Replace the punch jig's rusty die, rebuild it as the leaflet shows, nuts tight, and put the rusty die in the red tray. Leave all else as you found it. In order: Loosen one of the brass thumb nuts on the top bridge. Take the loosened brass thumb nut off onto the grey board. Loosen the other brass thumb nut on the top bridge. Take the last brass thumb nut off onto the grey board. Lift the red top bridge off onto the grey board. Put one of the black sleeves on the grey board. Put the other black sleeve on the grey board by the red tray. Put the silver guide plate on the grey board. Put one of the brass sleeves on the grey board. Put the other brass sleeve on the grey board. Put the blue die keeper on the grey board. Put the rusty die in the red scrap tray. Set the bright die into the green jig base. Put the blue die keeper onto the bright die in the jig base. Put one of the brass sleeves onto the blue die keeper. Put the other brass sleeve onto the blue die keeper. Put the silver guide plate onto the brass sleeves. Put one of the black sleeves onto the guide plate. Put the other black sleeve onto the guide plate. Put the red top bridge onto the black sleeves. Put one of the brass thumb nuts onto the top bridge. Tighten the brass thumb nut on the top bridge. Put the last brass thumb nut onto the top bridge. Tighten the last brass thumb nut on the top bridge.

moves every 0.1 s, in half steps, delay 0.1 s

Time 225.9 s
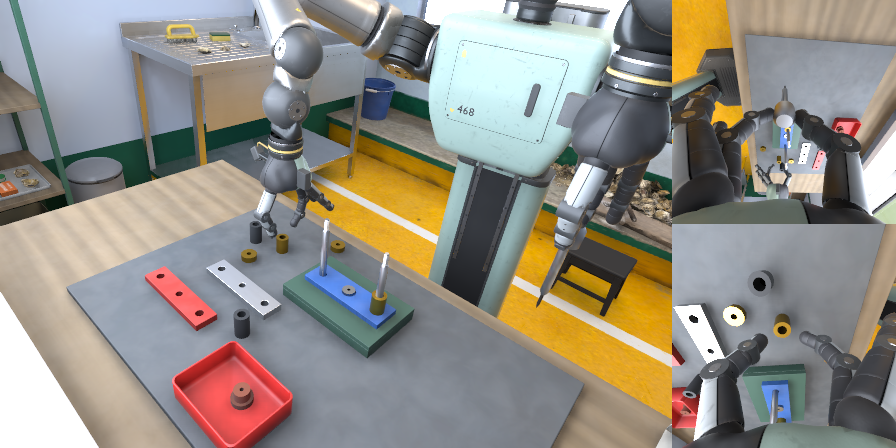C534 R486620423500600500568500573033t500473645i523603629m500524647r477603629e467517487 L572563346500600499432499427020t500520644i523422645m500482646r477422645e643484376

R500520502t500505500m500495500e492528494
Rt500505500m500495500
Rt500505500m500495500
Rt500505500m500495500
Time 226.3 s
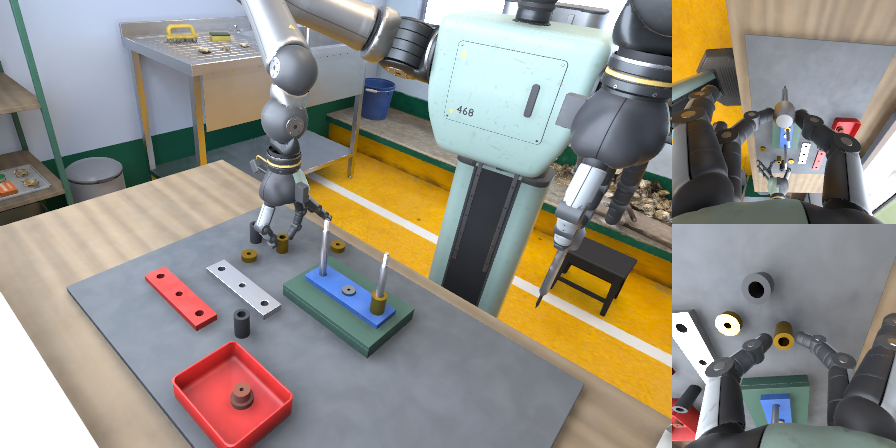C534 R486623423500600500568500573022t500479645i523603629m500518647r477603629e465520486 L572563347500600499432499427020t500520644i523422645m500482646r477422645e643484376

Rt500501500m500498500
Rt500504498i500498502m500493497r500499501
Rt500507497i500495505m500488495r500496504
Rt500509497i500494505m500487495r500492506
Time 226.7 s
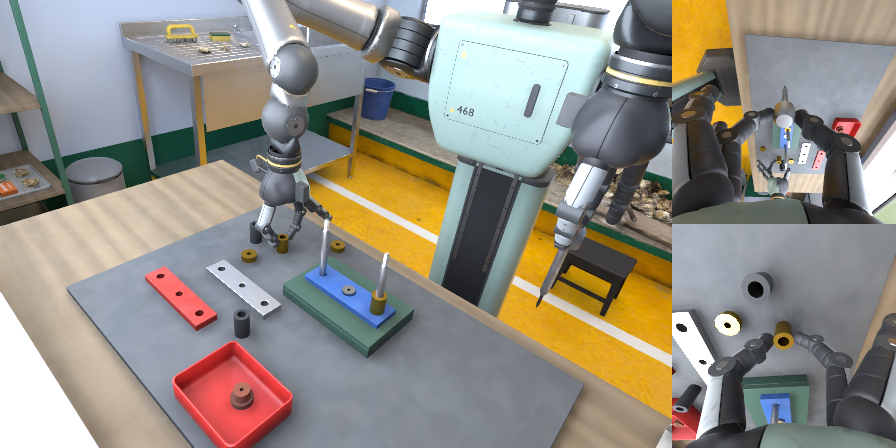C534 R486623423500600500568500573020t500479645i523601630m500517647r477602630e465520486 L572563346500600499432500427020t500520644i523422645m500482646r477422645e643484376

Rt500508497i500493505r500492506
Rt500509497i500494505m500487495r500494505
R502498500i500493505r500493504
Ri500493504r500493504
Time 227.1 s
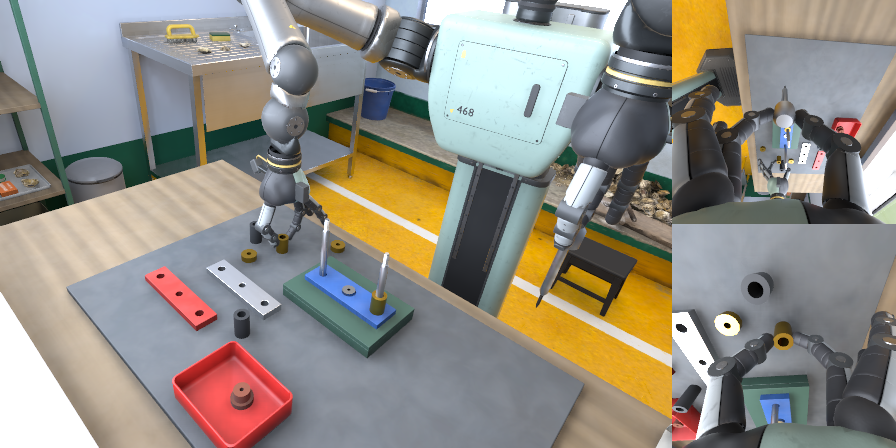C534 R486623423500600500568500573019t500480645i523594637m500517646r477593637e465521486 L572563346500600499432500427020t500520644i523422645m500482646r477422645e643484376

R502496500i500493504r500493504
Ri500493504r500493504
Ri500493504r500493504
R502498502i500493504r500493504
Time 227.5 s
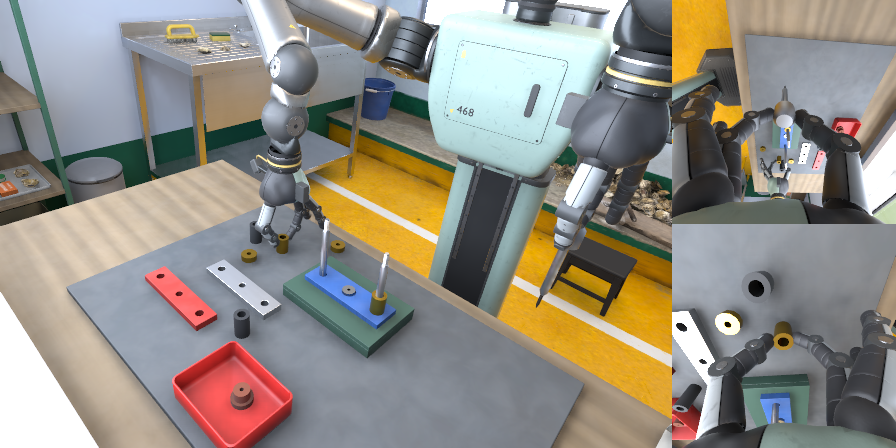C534 R486623422500600500568500573019t500480645i523585642m500517646r477584642e465520486 L572563346500600499432500427020t500520644i523422645m500482646r477422645e643484376

R502486502i500494503r500494503
R502464502
R506436498
R509410489
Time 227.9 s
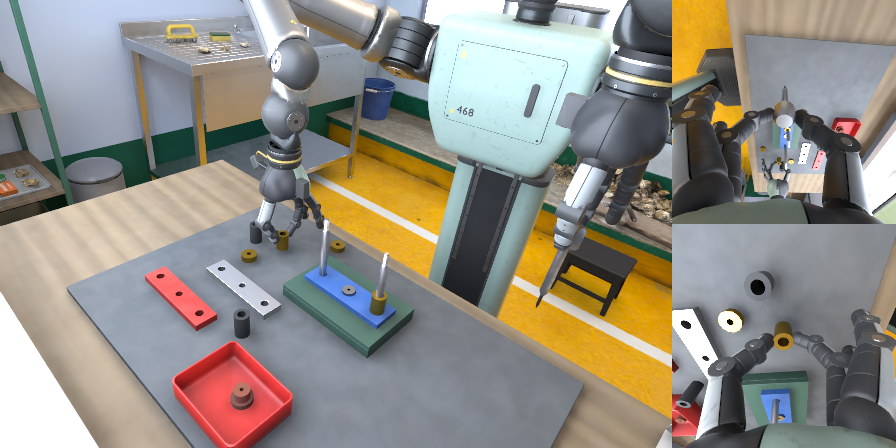C534 R486618422500600500568500573019t500480645i523579644m500517646r477579645e466517488 L572563346500600499432500427020t500520644i523422645m500482646r477422645e643484376

R517400481
R526400469e537434478
R536410456e550426461
R545418443e551438449
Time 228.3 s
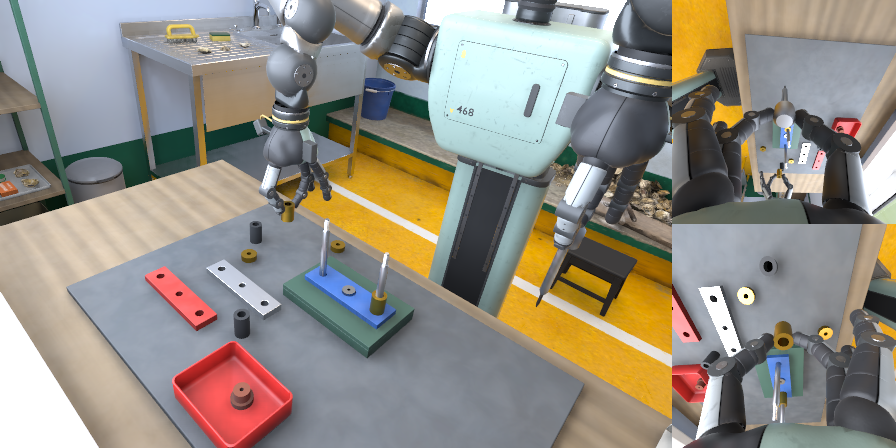C534 R490598417500600500568500573019t500480645i523579645m500517646r477578645e473504485 L572562347500600499432500427020t500520644i523422645m500482646r477422645e643484376

R553432435e551454437
R558446429e560454431
R554466433e559466435
R545484445
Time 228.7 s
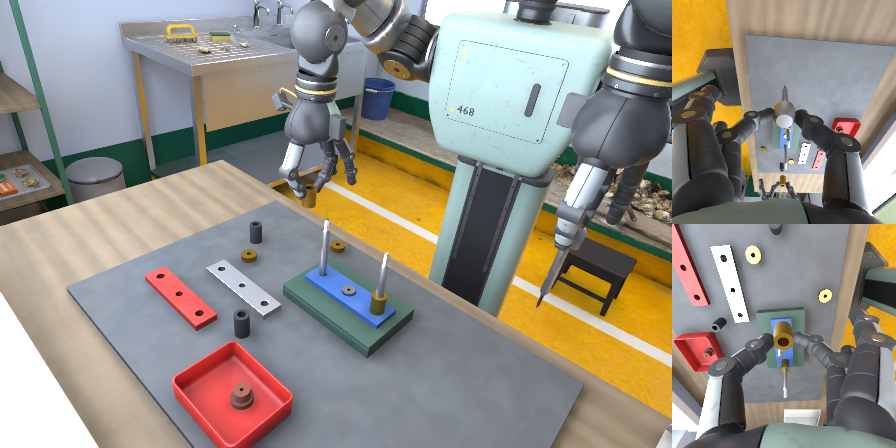C534 R502584402500600500568500573019t500480645i523579645m500517646r477578645e485494472 L572563346500600499432500427020t500520644i523422645m500482646r477422645e643484376

R528496466
hold
R500500500
hold
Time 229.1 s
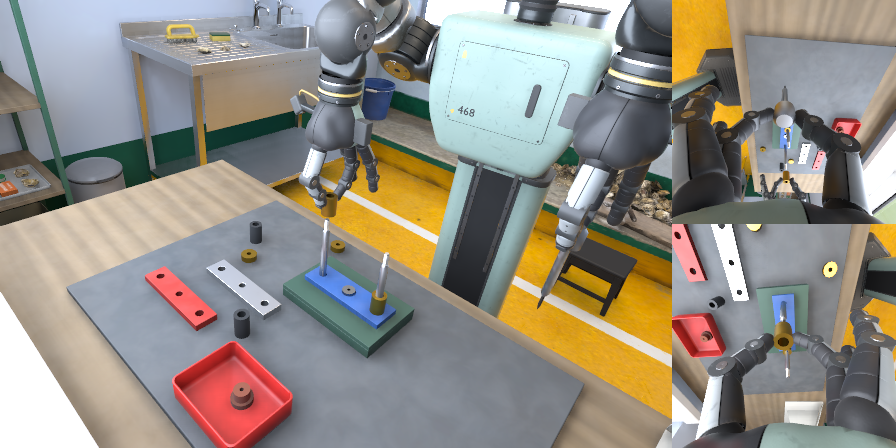C534 R507583396500600500568500573019t500480645i523579645m500517646r477578645e488494467 L572563346500600500432500427020t500520644i523422645m500482646r477422645e643484376

hold
Lt500488496m500520491
R502500504
R500514504500500498500
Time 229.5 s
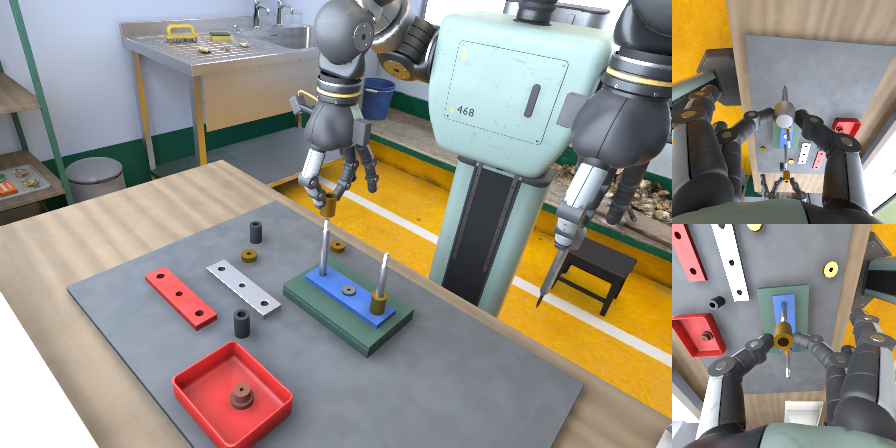C534 R506584396500600500568500573019t500480645i523579645m500517646r477578645e488494467 L572563346500600499432499427020t500520644i523422645m500483646r477422645e643484376

R500528504502500496500
R500538504
R500540502
R502546504
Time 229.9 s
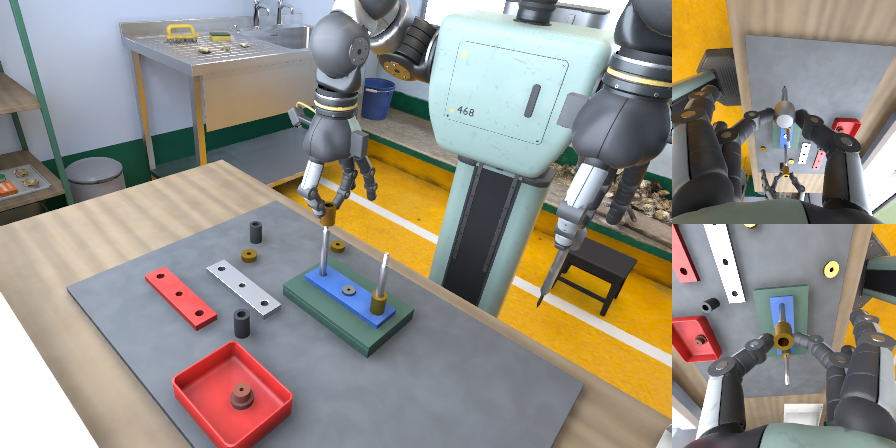C534 R506590396502600501568498573019t500480645i523579645m500517646r477578645e486499465 L572563346500600499432500427020t500521645i523422645m500483646r477422645e643484376

R502550504
R500558504
R500566504e491530478
R502564502
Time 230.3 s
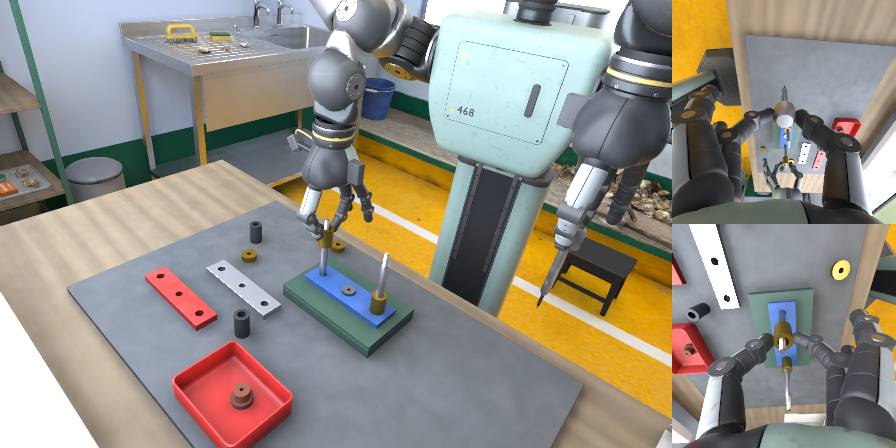C534 R506602396502600501568498573019t500480645i523579645m500517646r477578645e483505462 L572563346500600499432499427020t500521645i523422645m500483646r477422645e643484376

R502554502
R502540504
R502526504
R502512502
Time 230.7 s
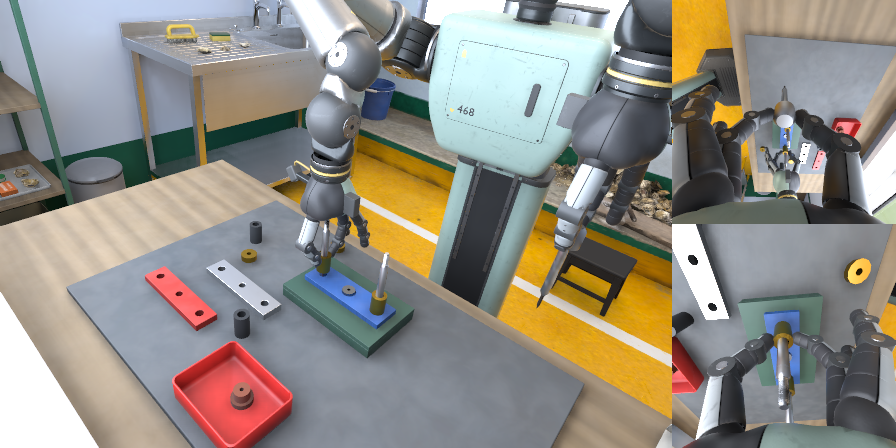C534 R506613396502600501568498573019t500480645i523579645m500517646r477578645e482510459 L572563346500600500432500427020t500521645i523422645m500483646r477422645e643484376

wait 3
Rt500504499i500499500m500494498
Rt500501500i500501500m500499500
Rt500499500i500501500m500501500
hold
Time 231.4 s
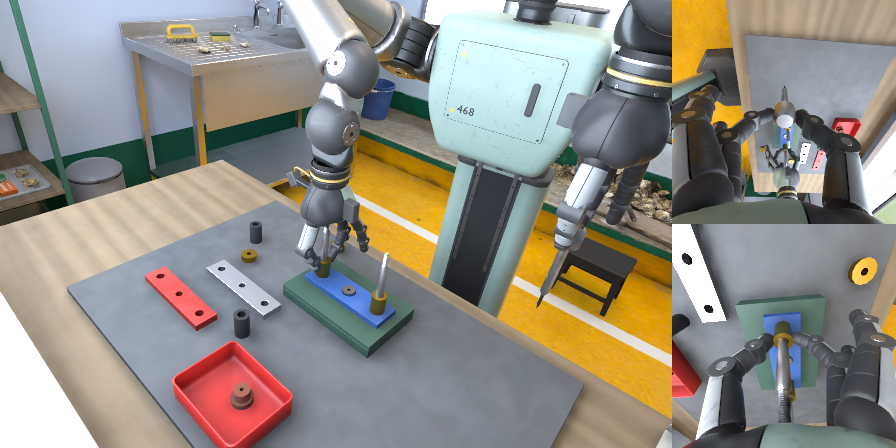C534 R506614396502600501568498573021t500479645i523580645m500518647r477578645e482510459 L572563346500600499432500427020t500521645i523422645m500483646r477422645e643484376

Rt500499500i500499500m500501500
R500494502t500499500m500501500
R500472502t500495500i500501499m500505500r500502499
R500444502t500490500i500513493m500509500r500512493
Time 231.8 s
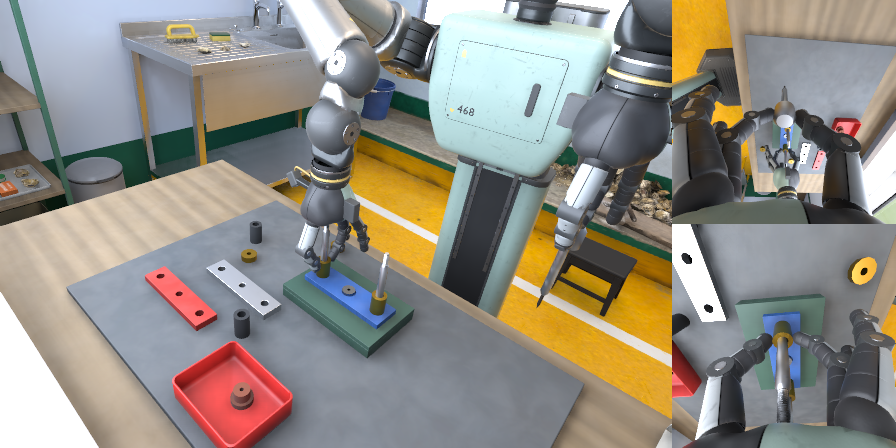C534 R506612396502600501568498573025t500477645i523579645m500519647r477578645e482509460 L572563346500600500432500427020t500521645i523422645m500483646r477422645e643484376

R496420504t500489500i500514492m500512500r500514492
R490404503500500502500t500488500i500514492m500513500r500514492e519450525
R482402499t500490500i500512491m500511500r500512492e523450523
R472412498t500494500i500510492r500510492e521460519
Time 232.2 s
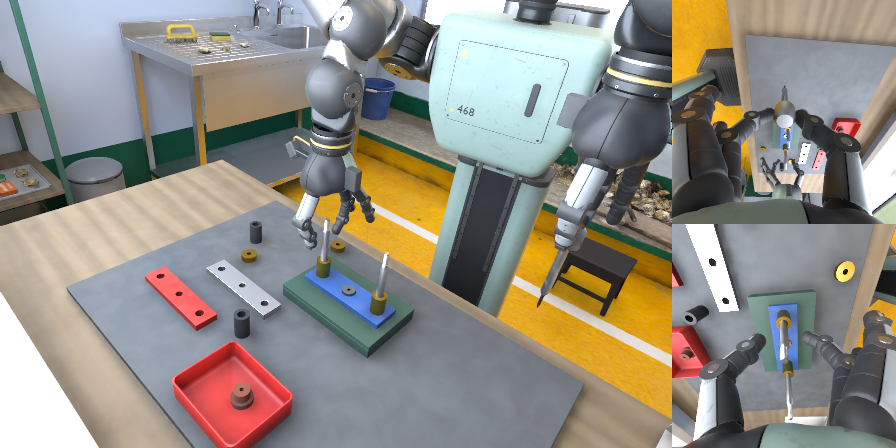C534 R505596396501600500568499573047t500466645i523594636m500531647r477593637e485499465 L572563346500600499432500427020t500521645i523422645m500483646r477422645e643484376

R462442496i500505496r500508494e511478511
R452472495e504492504
R442510495i500504496r500503498e494510496
R434538494i500503497e485524491
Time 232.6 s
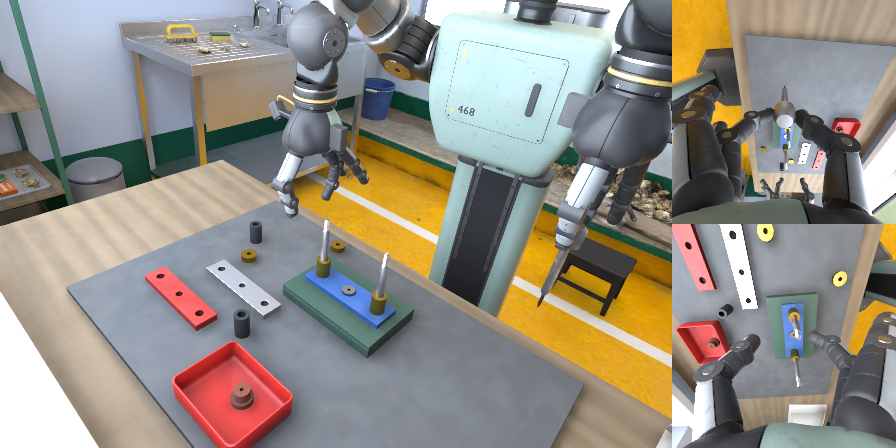C534 R496586395501600501568499574056t500462645i523600632m500536647r477602630e486497467 L572563346500600499432499427020t500521645i523422645m500483646r477422645e643484376

R432560494498502502500i500503497e481536485
R438572493e477546483
R442580495e469562480
R446580495e471564480
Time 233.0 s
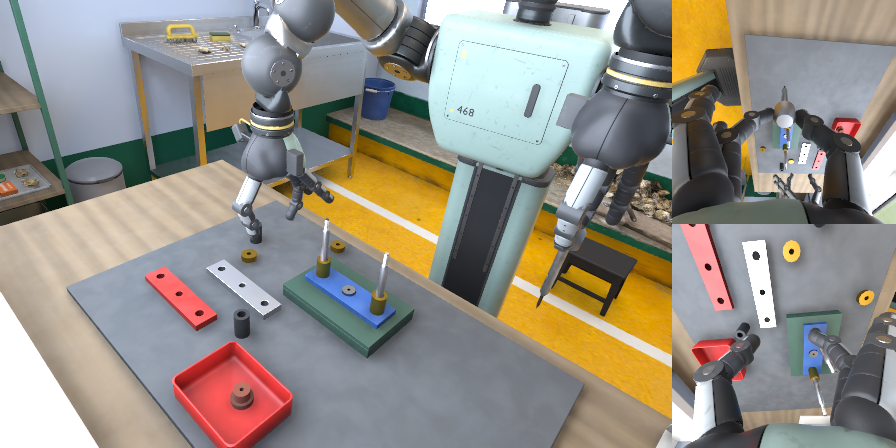C534 R480602393501600500568499573056t500462645i523600632m500536647r477602629e480507464 L572563346500600499432499427020t500521645i523422645m500483646r477422645e643484376

R456570496i500504496e479554483
R468554498e481552487
R486528501e487536491
Re496516494
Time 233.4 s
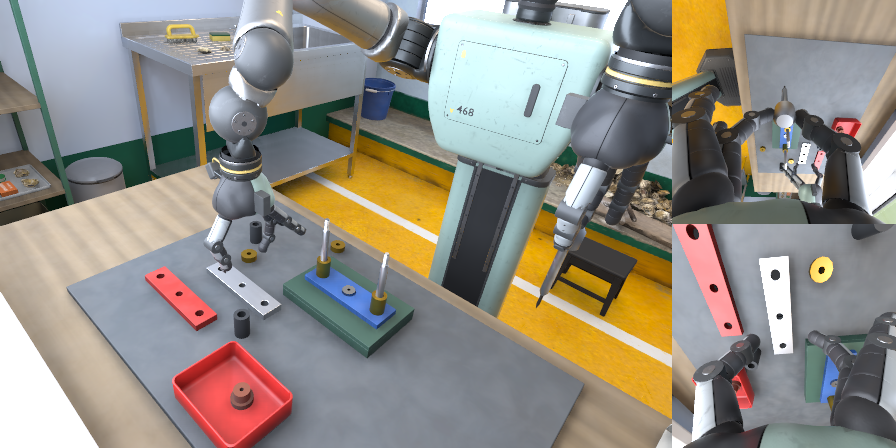C534 R472614392501600500568499573056t500462645i523600632m500536647r477602629e476516462 L572563346500600499432500427020t500521645i523422645m500483646r477422645e643484376

hold
R502496502
R500500502t500502500i500503497m500498500
R500516502t500505500m500495500
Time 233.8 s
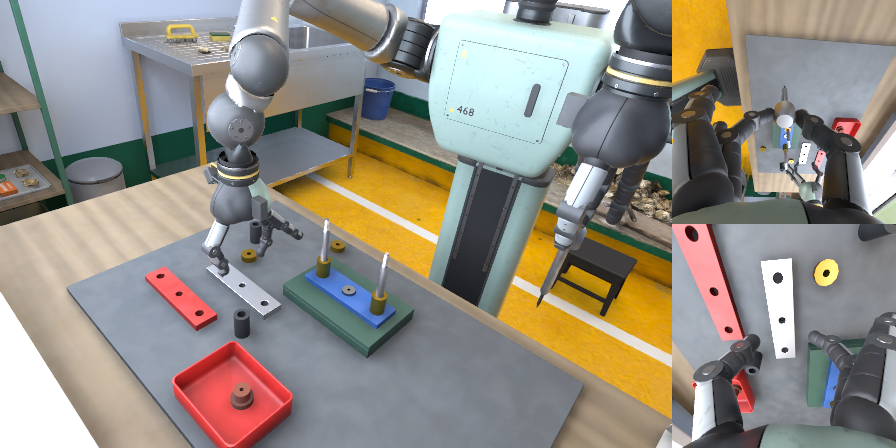C534 R473614392500600500568500573056t500462645i523600632m500536647r477602629e476517463 L572562346500600499432499427020t500521645i523422645m500483646r477422645e643484376

R500534502
R500546500t500505500i500503497m500495500
R500550500t500505500m500495500
R500540502t500506500m500495500
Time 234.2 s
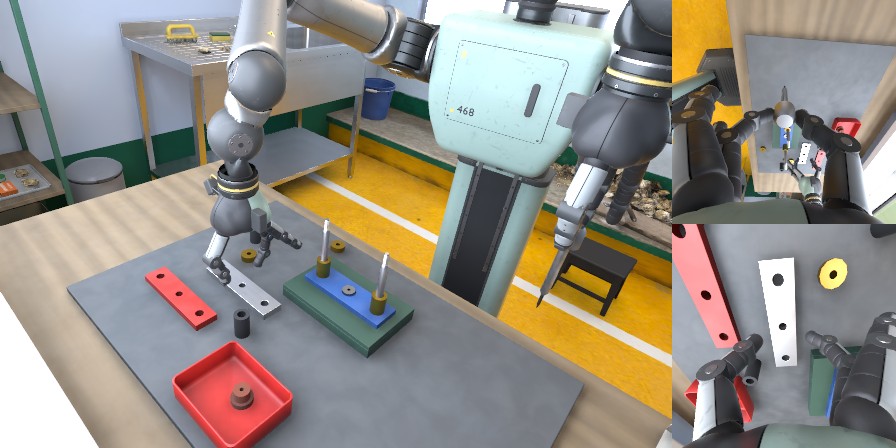C534 R472622392500600500568500573047t500467645i523599632m500531647r477602629e475522461 L572563346500600499432500427020t500521645i523422645m500483646r477422645e643484376

R502530502t500506500m500495500e496528492
R502514502t500506500m500495500e494524496
Rt500506500m500495500e496516498
Rt500501500m500495500
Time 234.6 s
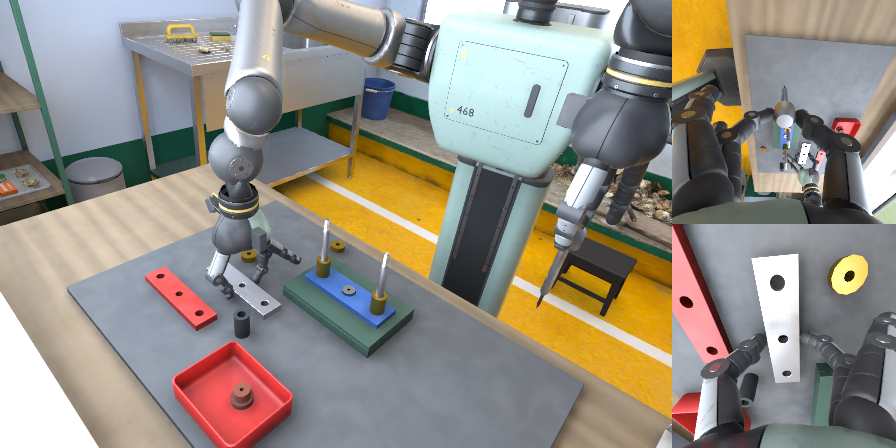C534 R472627392500600500569500573036t500472645i523599632m500526647r477602629e473526460 L572562346500600499432499427020t500521645i523422645m500483646r477422645e643484376

Rt500505498i500503497m500493498
Rt500513495i500501499m500481493r500497502
Rt500522492i500498502m500470487r500494505
Rt500522491i500495504m500469486r500492507
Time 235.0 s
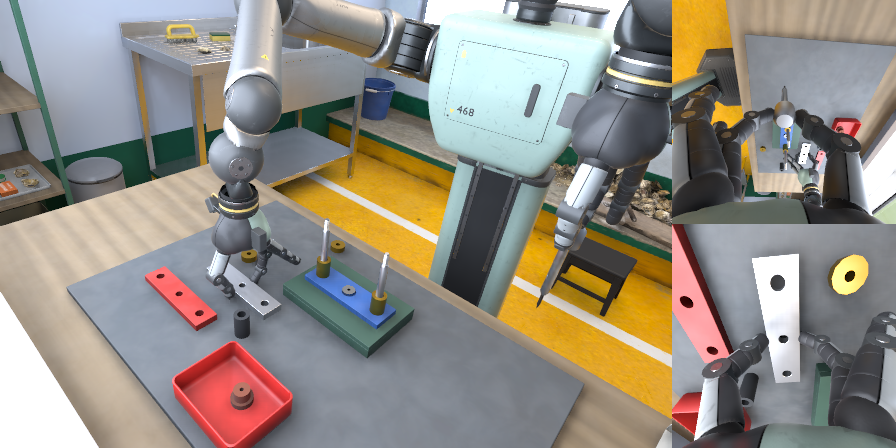C534 R472628392500600500568500573032t500474645i523597634m500524646r477598633e473526461 L572563346500600499432500427020t500521645i523422645m500483646r477422645e643484376

R500492502t500522492i500494504m500469486r500493505
R500482502i500494504r500495503
R502456502i500495503r500496503
R504428502i500493504r500494504
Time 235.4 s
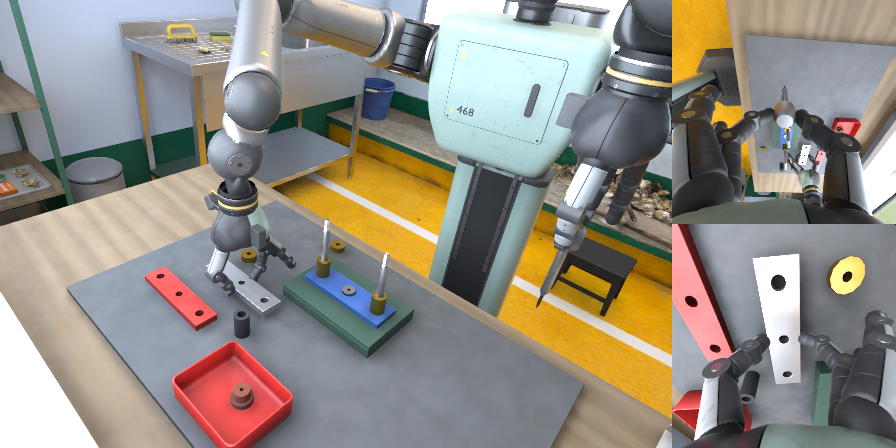C534 R472622392500600500568500573032t500475644i523590639m500524646r477591639e474524461 L572563346500600499432500427020t500521645i523422645m500483646r477422645e643484376

R510404501
R518390501i500493504r500498501
R528388498500498502500i500494503r500499500e530434502
R538394496i500495503r500499500e540428496
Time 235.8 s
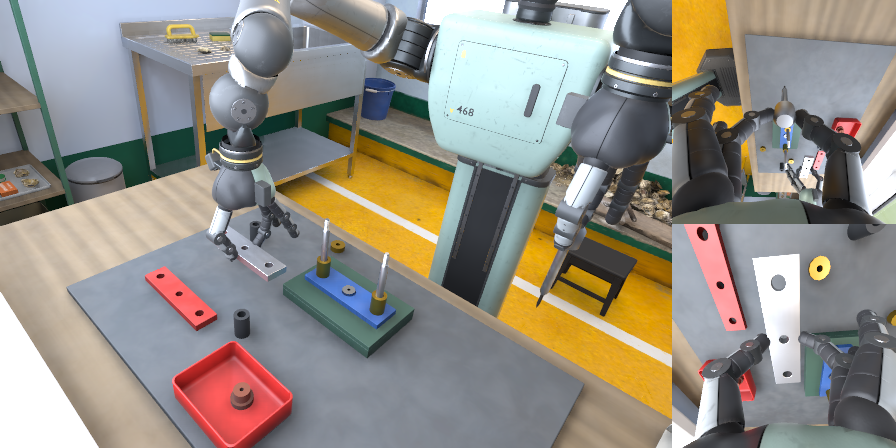C534 R475602391500600499568500573032t500475644i523583643m500524646r477586641e477512464 L572563347500600499432500427020t500521645i523422645m500483646r477422645e643484376

R556404495i500496502r500497502e548430493
R574418494i500497501r500495502e550438491
R592444491e545456484
R602466488e545464478
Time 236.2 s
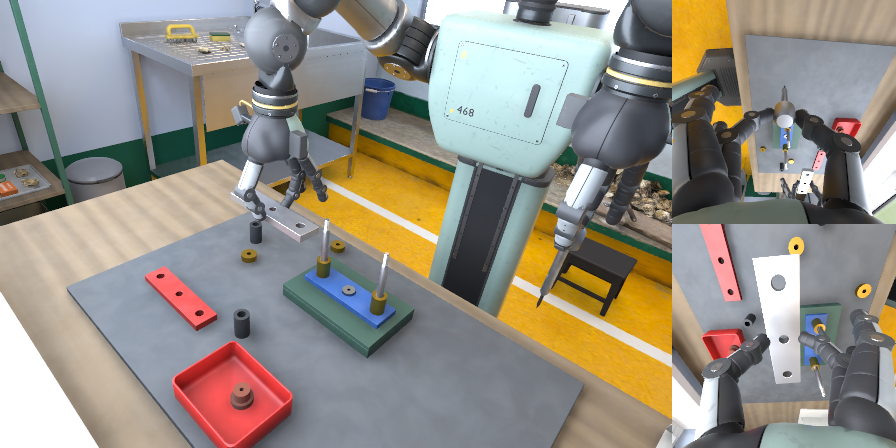C534 R491585389499600500568501573032t500475644i523578645m500524646r477581644e487499464 L572563346500600499432500427020t500521645i523422645m500483646r477422645e643484376

R608492488i500499500m500468486r500496501e541478472
R606510490e530496466
R590522493e518510465
R568522494e514512469
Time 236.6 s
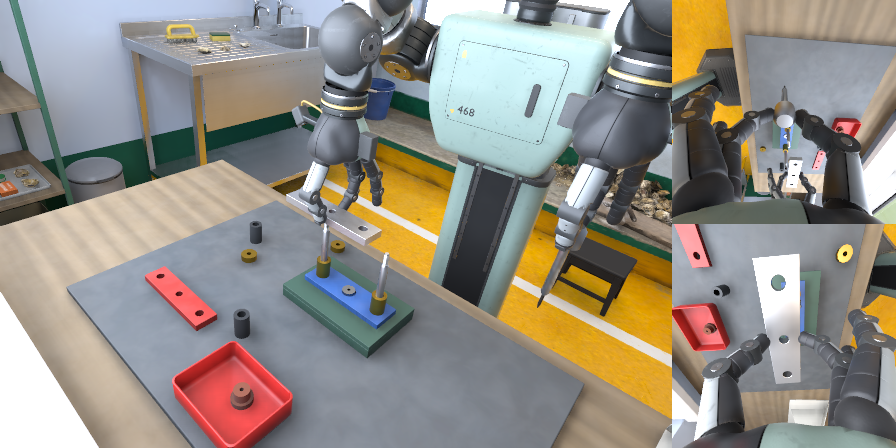C534 R513586386499600500568501573032t500475644i523577645m500524646r477577645e493496457 L572563346500600500432500427020t500521645i523422645m500483646r477422645e643484376

R536514498
hold
hold
hold
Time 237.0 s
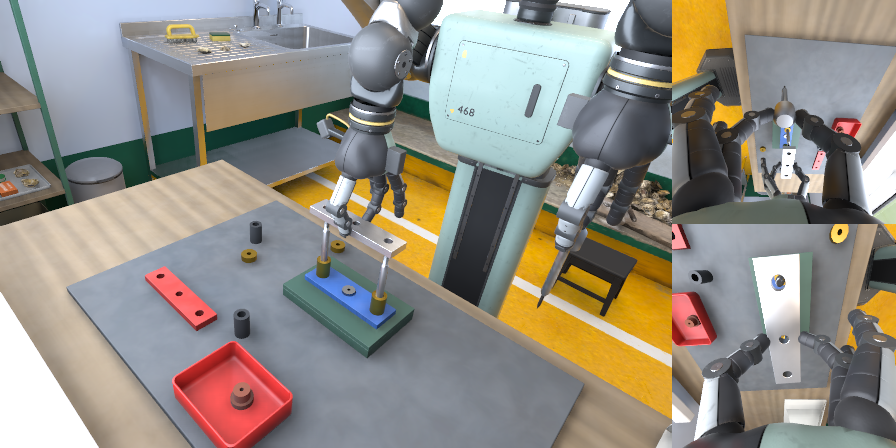C534 R517588386500600500568500573032t500475644i523577645m500524646r477577645e494497455 L572563346500600500432500427020t500521645i523422645m500483646r477422645e643484376

hold
hold
hold
R500498504
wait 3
R502510500504500498500
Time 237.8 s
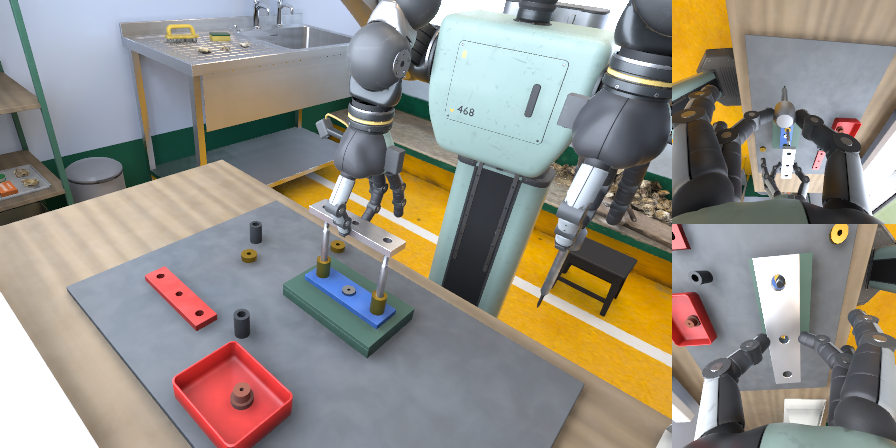C534 R517588386500600500568500574032t500475644i523577645m500524646r477577645e494497456 L572563346500600500432500427020t500521645i523422645m500483646r477422645e643484376

R504524496506500498500
R504536498
R502542502
R500546504
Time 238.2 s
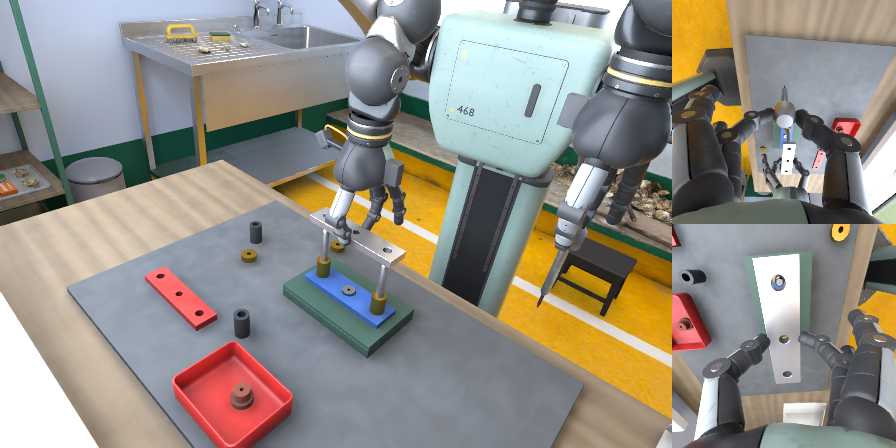C534 R518596385501600503568497573032t500475644i523577645m500524646r477577645e494501452 L572563346500600500432500427020t500521645i523422645m500483646r477422645e643484376

R500550504
R500554504
R502556502
R502546502
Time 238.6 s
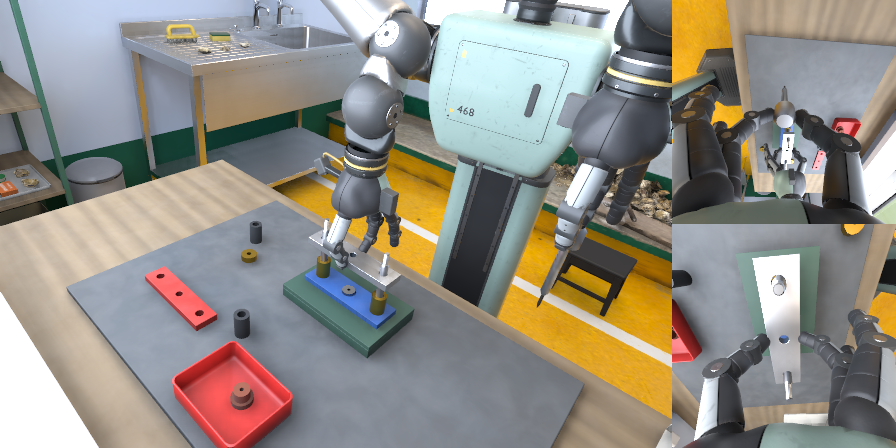C534 R517606385501600503568497573032t500475644i523577645m500524646r477577645e492508448 L572563346500600499432499427020t500521645i523422645m500483646r477422645e643484376

R500528504
R500512504
hold
hold
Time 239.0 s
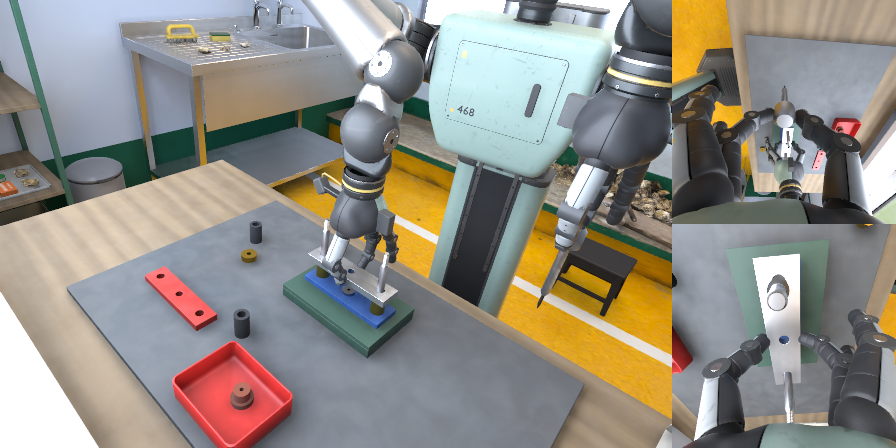C534 R517611385500600502568498573032t500475644i523577645m500524646r477577645e491510448 L572562347500600499432499427020t500521645i523422645m500483646r477422645e643484376

hold
Rt500516495m500475491
Rt500505499m500491498
Rt500499500m500500501
Rm500501500
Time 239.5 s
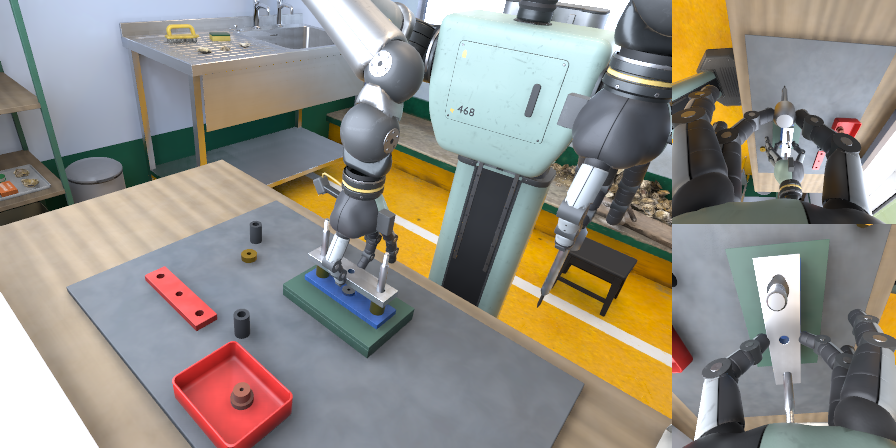C534 R517611385501600502568498573035t500473644i523577645m500525647r477577645e491510448 L572563346500600500432500427020t500521645i523422645m500483646r477422645e643484376

Rt500499500
R500498504m500500499e506496498
R500472502t500497500i500503499m500503500r500503499e508482504
R496442500t500493500i500510495m500506500r500510495e509470512
